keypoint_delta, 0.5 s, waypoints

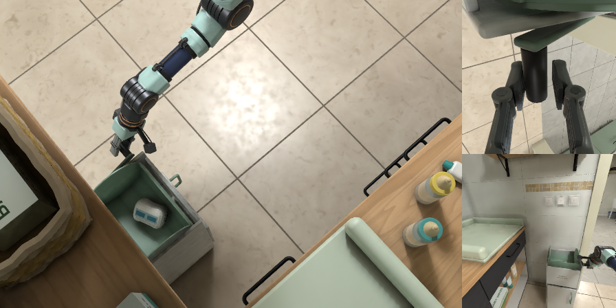R -336 1432 410, -37 87 -33, -66 -50 -57, 27. Base. Camera 2084, -2 96 26, 100 2 0

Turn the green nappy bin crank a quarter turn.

R416431427563513556562547554 B500500500
